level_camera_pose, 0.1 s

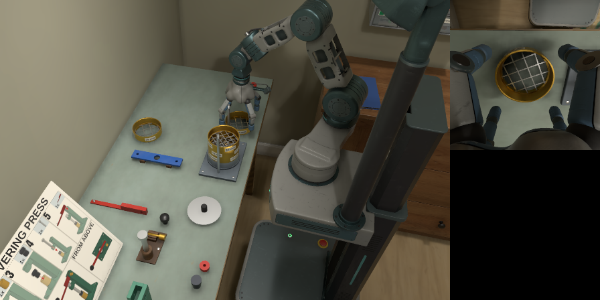R 61 1015 1142, 0 100 0, -85 0 -52, 137, tips 0 -78 158, 78 0 158, 0 79 158, -78 0 158. Base. Camera 1878, 0 73 69, 100 0 0
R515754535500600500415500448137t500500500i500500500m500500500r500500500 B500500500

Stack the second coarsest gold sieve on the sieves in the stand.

R515760535500600500415500448119t500511500i489500500m500490500r511500500
